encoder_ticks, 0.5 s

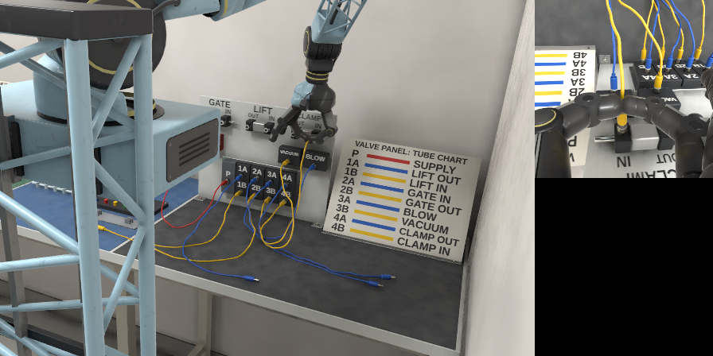R joints 36 65 49 86 -56 45 -57, 855 -60 1138, 15 8 -98, 5 99 9, 0, tips 0 -13 159, 30 95 176, 0 6 162, -30 94 177. Torso joints 828. Camera -487 -442 1528, 88 33 -34, 37 -93 6
2457,2788,2602,3030,1408,2562,1399,0,0,-13,159,30,95,176,0,6,162,-30,94,177,828

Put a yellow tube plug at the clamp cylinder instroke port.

2449,2794,2600,3010,1409,2563,1393,0,0,3,148,30,95,176,0,-20,142,-30,94,177,828
